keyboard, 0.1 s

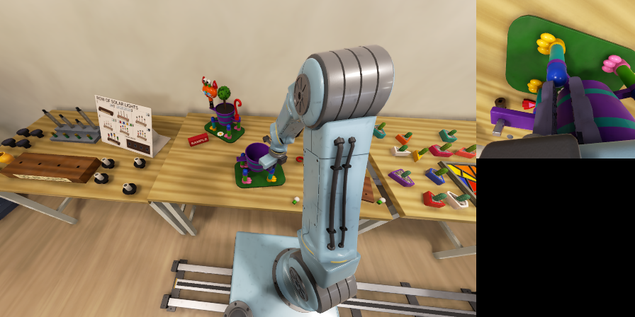R 157 568 418, 1 100 0, -82 1 -57, 14. Base. Camera 692, 0 78 63, 100 0 0

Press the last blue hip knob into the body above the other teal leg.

> r1
